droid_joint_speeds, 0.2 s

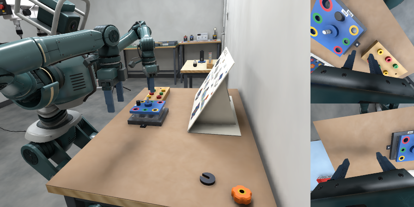R joints 122 52 -99 119 -64 95 -119, 359 -193 165, -1 0 -100, -10 99 0, 81. L joints 126 41 -115 119 -67 77 -80, 375 146 104, 1 0 -100, -50 87 -1, 38. Torso joints 277. Base. Camera 658 -741 395, -27 89 -37, 96 26 -7

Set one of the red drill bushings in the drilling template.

[0.00, 0.01, 0.00, 0.00, 0.00, 0.00, -0.01, 0.26, -0.05, 0.55, -0.22, -0.05, -0.25, 0.10, -0.53, 0.64, -0.001, 0.000, 0.000, 0.00]
